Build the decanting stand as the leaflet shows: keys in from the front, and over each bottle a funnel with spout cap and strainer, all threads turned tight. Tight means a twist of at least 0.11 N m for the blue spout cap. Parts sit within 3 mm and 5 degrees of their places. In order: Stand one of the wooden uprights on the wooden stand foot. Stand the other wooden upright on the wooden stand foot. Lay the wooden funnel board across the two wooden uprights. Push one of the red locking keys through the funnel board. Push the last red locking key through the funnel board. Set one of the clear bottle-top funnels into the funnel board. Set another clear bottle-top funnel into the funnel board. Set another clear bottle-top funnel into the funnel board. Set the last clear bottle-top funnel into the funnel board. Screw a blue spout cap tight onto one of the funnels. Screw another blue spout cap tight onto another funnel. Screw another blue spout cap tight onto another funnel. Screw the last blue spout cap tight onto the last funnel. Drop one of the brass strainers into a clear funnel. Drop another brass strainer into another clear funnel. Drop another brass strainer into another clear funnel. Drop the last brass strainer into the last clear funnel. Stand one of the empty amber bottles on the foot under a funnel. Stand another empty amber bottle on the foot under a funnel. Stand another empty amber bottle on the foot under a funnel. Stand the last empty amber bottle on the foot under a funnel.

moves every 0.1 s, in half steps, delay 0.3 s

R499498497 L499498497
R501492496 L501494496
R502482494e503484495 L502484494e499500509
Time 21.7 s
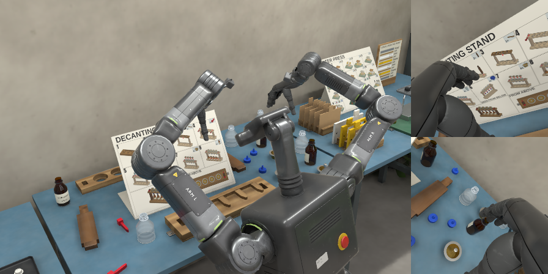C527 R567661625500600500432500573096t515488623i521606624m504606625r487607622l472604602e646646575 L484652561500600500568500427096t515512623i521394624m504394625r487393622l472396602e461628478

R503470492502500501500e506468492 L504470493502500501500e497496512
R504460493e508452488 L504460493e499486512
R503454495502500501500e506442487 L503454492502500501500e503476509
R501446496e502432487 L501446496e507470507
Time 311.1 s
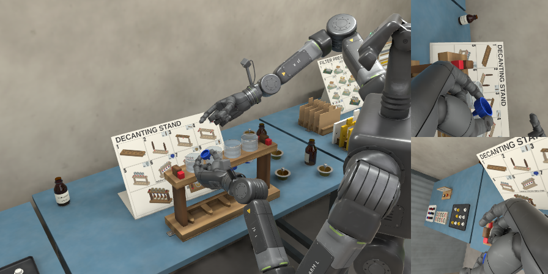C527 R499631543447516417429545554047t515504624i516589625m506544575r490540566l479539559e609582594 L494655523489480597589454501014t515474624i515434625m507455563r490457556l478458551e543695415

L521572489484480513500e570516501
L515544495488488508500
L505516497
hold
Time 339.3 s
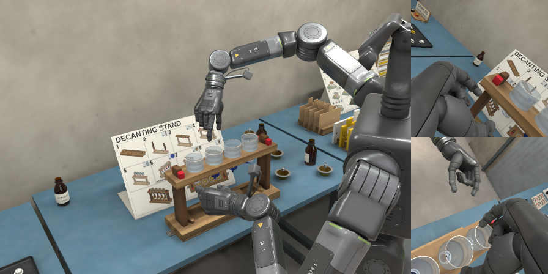C527 R500645546500600499463500407044t515506624i515587625m506543574r490540566l479539559e581585582 L496668502486535592599511511026t515482624i515424626m507456574r490460566l478461559e532677385

L479452457467522501500
L479454459467520501500
L481454458469520500500
L480454456469520500500
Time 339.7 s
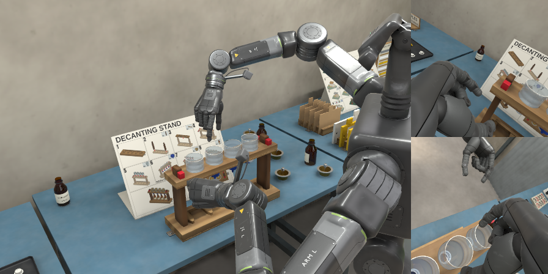C527 R500645546500600499463500407044t515506624i515587625m506543574r490540566l479539559e581585582 L491659492498556583599512494026t515482624i515424626m507456574r490460566l478461559e522654374

L481454458467522501500
L481454458467522501500
L484456459467522501500
L485458461470520502500
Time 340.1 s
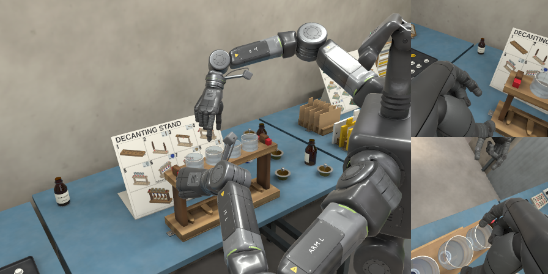C527 R500645546500600499463500407044t515506624i515587625m506543574r490540566l479539559e581585582 L487651482508573568597509478026t515482624i515424626m507456574r490460566l478461559e520638368

L487462469474518502500
L492472479480514501500
L499484489
hold
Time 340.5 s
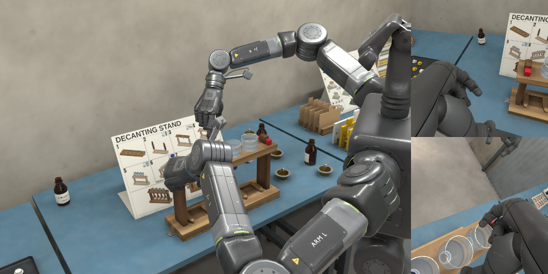C527 R500645546500600500463500407044t515506624i515587625m506543574r490540566l479539559e581585582 L483643473516587547592503462026t515482624i515424626m507456574r490460566l478461559e518631369

hold
hold
hold
hold
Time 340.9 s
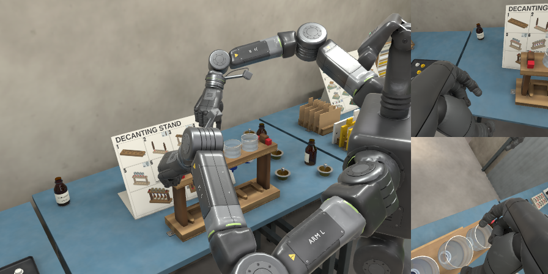C527 R500645546500600499463500407044t515506624i515587625m506543574r490540566l479539559e581585582 L481639469519590539590500456026t515482624i515424626m507456574r490460566l478461559e516630371

R504498504 L502498504
L504498504
L504498503
hold
hold
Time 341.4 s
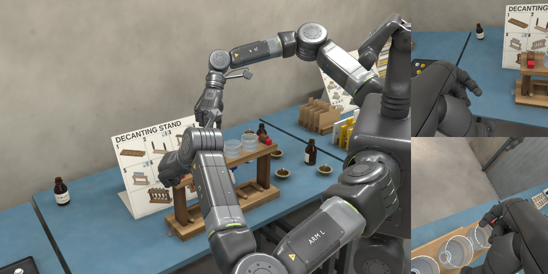C527 R501645546500600499463500407044t515506624i515587625m506543574r490540566l479539559e581585582 L481640470519590539590500456026t515482624i515424626m507456574r490460566l478461559e516630371

hold
B496495507
B488484520
R508496503500500500500 B479471537
B472460550
B467454557
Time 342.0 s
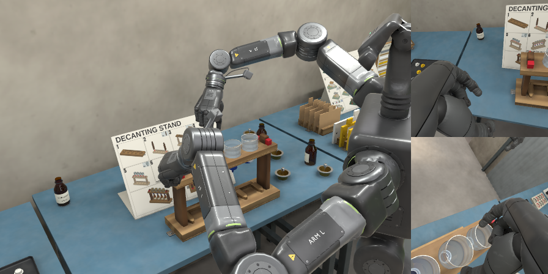C527 R500645546501600500464500407044t515506624i515587625m506543574r490540566l479539559e581585583 L482640469519590539590500457026t515482624i515424626m507456574r490460566l478461559e517630371

R506498504 B467452558
B470457553
B476466542
B485480526
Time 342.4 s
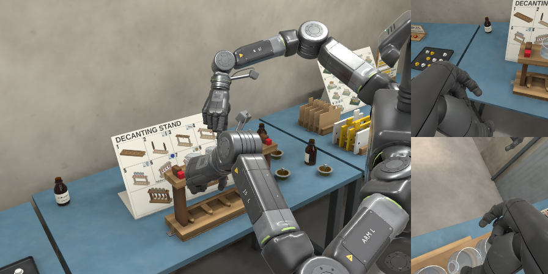C527 R509644541501600500476500403044t515506624i515587625m506543574r490540566l479539559e584585589 L500639462513590541595500469026t515482624i515424626m507456574r490460566l478461559e546630370

hold
hold
hold
hold
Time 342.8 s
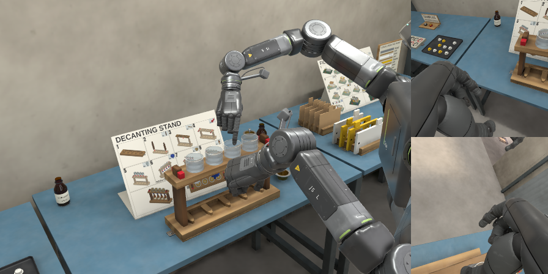C527 R517644538500600499488499401044t515506624i515587625m506543574r490540566l479539559e584585593 L519639459508591542598501481026t515482624i515424626m507456574r490460566l478461559e575630372

hold
hold
hold
hold
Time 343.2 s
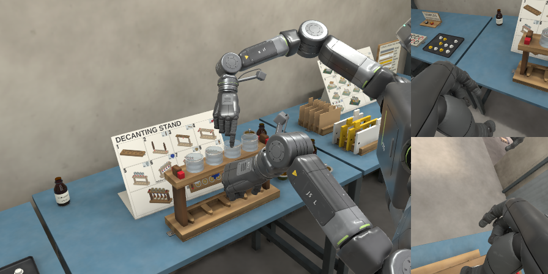C527 R515645536501600500489500401044t515506624i515587625m506543574r490540566l479539559e584585592 L516640457508590542598500481026t515482624i515424626m507456574r490460566l478461559e575630372

hold
hold
R509498525501502504500t500501500i500499500
R519498553502506508500t500506500i500494500 Lt500503500i501497500
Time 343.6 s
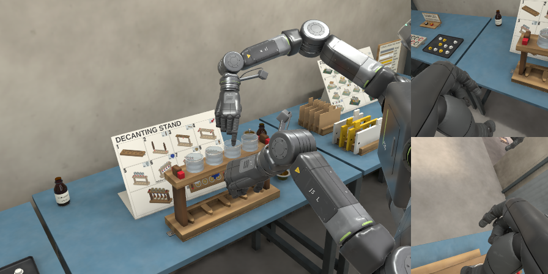C527 R516644537501600500488500401044t515506624i515587625m506543574r490540566l479539559e584585593 L517639458508590542598500481026t515482624i515424626m507456574r490460566l478461559e575630372

R527496582502508512500t500512500i500488500
R532496598505510513500t500511500i500488500e563510569 Li500498500
R534498607505510515500t500510500i500488500
R532500608505510515500t500509500i500489500e576526570
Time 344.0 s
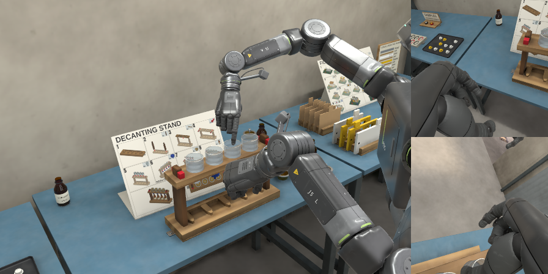C527 R517645542499600501487500401042t515508624i515586625m506543574r490540566l479539559e587585596 L517640458508590542598500481027t515482624i515424626m507456574r490460566l478461559e575630372

R532502606505510515500t500509500i500495500e576530564
R534506605505512515500t500499500i500497500e578536560
R533518601505512515500t501506499i501490498m500500499r500500499l500501499e574542552
R533536600505510513500t500503500i500498500m499500500r500501500l501500500e569554547
